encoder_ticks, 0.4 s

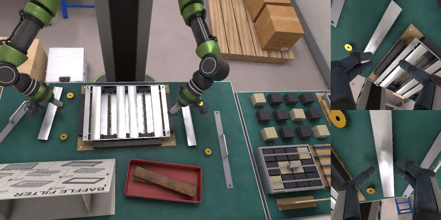R joints 28 -8 81 37 -89 63, 352 -291 25, 0 1 -100, -14 -99 -1, 46, tips 0 -32 145, 12 31 146, -12 31 147. L joints 11 -12 97 39 -73 102, 405 215 96, 0 0 -100, 51 -86 0, 52, tips 0 35 133, 12 -34 134, -12 -34 134. Torso joints 829. Base. Camera 787 3 877, -44 16 -88, 9 99 14
2372,1952,2966,2473,1036,2766,46,0,-32,145,12,31,146,-12,31,147,2170,1906,3151,2492,1218,3207,52,0,35,133,12,-34,134,-12,-34,134,829,0,0,2048

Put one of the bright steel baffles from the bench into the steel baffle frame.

2370,1963,2926,2469,1063,2749,46,0,-32,145,12,31,146,-12,31,146,2170,1906,3152,2492,1218,3207,53,0,35,133,12,-34,135,-12,-34,134,829,0,0,2048
